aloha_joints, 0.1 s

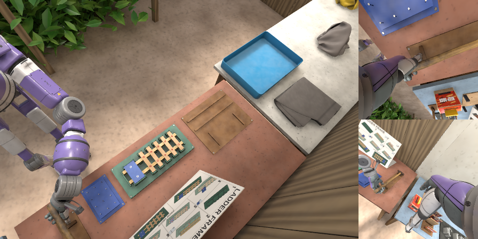R joints 112 59 -44 127 -101 108 -122, 431 -219 1182, 0 0 -100, 100 0 0, 72, tips 15 -12 123, 16 105 124, 6 43 75, -10 40 66. L joints 77 14 -50 66 80 -73 135, 578 -75 884, 12 -97 -20, 21 -17 96, 0, tips 61 -97 79, 22 -71 99, 5 -58 91, -12 -69 99. Torso joints 433. Base. Camera 845 259 1770, -26 34 -90, 69 72 8
[1.338, 0.243, -0.868, 1.151, 1.402, -1.274, 2.361, 0.00, 0.061, -0.097, 0.079, 0.022, -0.071, 0.099, 0.005, -0.058, 0.091, -0.012, -0.069, 0.099, 1.947, 1.035, -0.771, 2.214, -1.764, 1.894, -2.136, 0.75, 0.015, -0.012, 0.123, 0.016, 0.105, 0.124, 0.006, 0.043, 0.075, -0.010, 0.040, 0.066, 0.433, 0.000, 0.000, 0.000]

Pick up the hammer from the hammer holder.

[1.330, 0.251, -0.876, 1.185, 1.369, -1.246, 2.387, 0.00, 0.056, -0.099, 0.078, 0.022, -0.065, 0.095, 0.005, -0.055, 0.087, -0.012, -0.063, 0.095, 1.947, 1.035, -0.771, 2.215, -1.764, 1.894, -2.136, 0.74, 0.015, -0.012, 0.123, 0.015, 0.106, 0.124, 0.006, 0.043, 0.075, -0.010, 0.040, 0.066, 0.433, 0.000, 0.000, 0.000]
